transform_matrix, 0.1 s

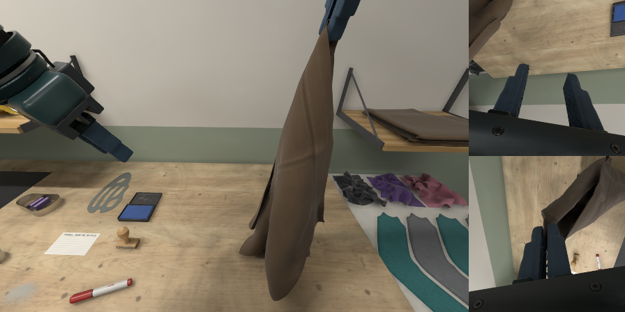R 417 -127 1222, 42 0 -91, -88 -23 -41, 4. L 371 185 1067, 43 -24 -87, 51 86 1, 40. Base. Head 0 32. Camera 119 0 1209, 85 0 -52, 0 -100 0
right matrix: 0.210 -0.884 0.417 0.417 -0.973 -0.232 -0.002 -0.127 0.099 -0.405 -0.909 1.222; gripper: 0.004
left matrix: -0.749 0.505 0.428 0.371 0.444 0.863 -0.242 0.185 -0.491 0.009 -0.871 1.067; gripper: 0.040
base: 0.000 0.000 0.000
head: 0.000 0.551

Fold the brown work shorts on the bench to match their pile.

right matrix: 0.099 -0.904 0.417 0.417 -0.994 -0.109 -0.002 -0.128 0.047 -0.414 -0.909 1.223; gripper: 0.006
left matrix: -0.749 0.505 0.428 0.371 0.444 0.863 -0.242 0.185 -0.491 0.009 -0.871 1.068
